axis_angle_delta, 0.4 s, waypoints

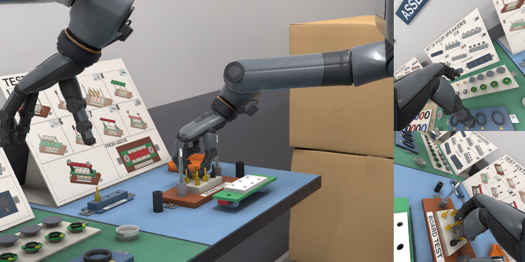R 479 -458 46, 6 3 -100, 93 37 7, 11, tips 17 33 123, 25 61 124, 6 60 125, -14 43 56. L 605 -30 216, 0 0 -100, -100 1 0, 96, tips 17 13 122, 29 -106 123, 6 -107 125, -18 -107 121. Camera 181 862 419, 21 -96 -20, -98 -21 -3

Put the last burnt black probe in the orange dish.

right position: -0.7 -0.4 5.2; rotation: -0.04 0.06 1.00 6.5; gripper: 1.3; thumb: 0.0 -0.2 0.0; index: 0.0 0.1 0.0; middle: 0.0 0.1 0.0; ring: 0.0 -0.3 1.0
left position: 0.0 0.0 0.0; rotation: -0.01 0.02 1.00 0.1
